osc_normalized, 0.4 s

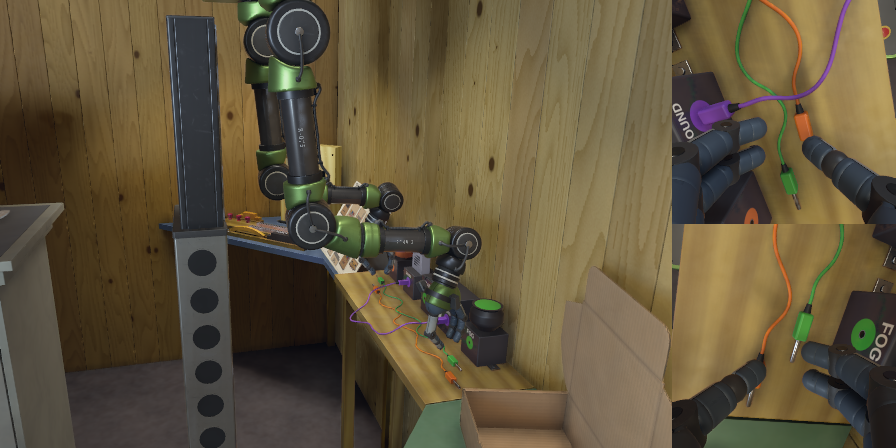R 425 -266 904, 20 8 -98, 91 35 21, 26, tips 0 -22 146, 12 21 147, -12 21 147. L 421 201 903, 20 -8 -98, -90 38 -21, 26, tips 0 22 146, 12 -21 147, -12 -21 147. Base. Camera -124 -1314 1516, 25 93 -28, 97 -25 1

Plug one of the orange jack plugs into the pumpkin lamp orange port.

[-0.023, -0.160, -0.150, -0.001, 0.013, -0.418, 0.59, 0.000, 0.000, 0.000, 0.000, 0.000, 0.000, 0.000, 0.000, 0.000, -0.022, 0.031, -0.151, 0.001, 0.008, 0.407, 0.59, 0.000, 0.000, 0.000, 0.000, 0.000, 0.000, 0.000, 0.000, 0.000, 0.000, 0.000, 0.000]
